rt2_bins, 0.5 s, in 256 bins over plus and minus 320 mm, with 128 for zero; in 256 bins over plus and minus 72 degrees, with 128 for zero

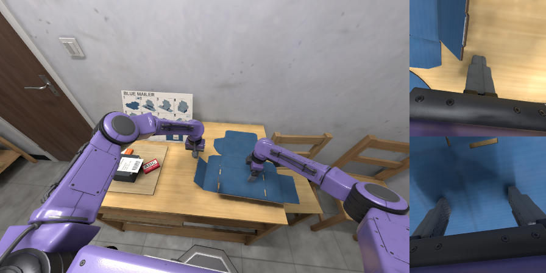R 552 -164 16, 0 8 -100, -100 -1 0, 94. L 586 135 45, -1 0 -100, 0 100 0, 0. Base. Head 9 48. Camera 125 14 729, 66 10 -74, 16 -99 0

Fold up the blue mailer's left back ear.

0 128 128 128 128 128 128 0 128 114 121 128 128 128 255 128 128 128 128 128
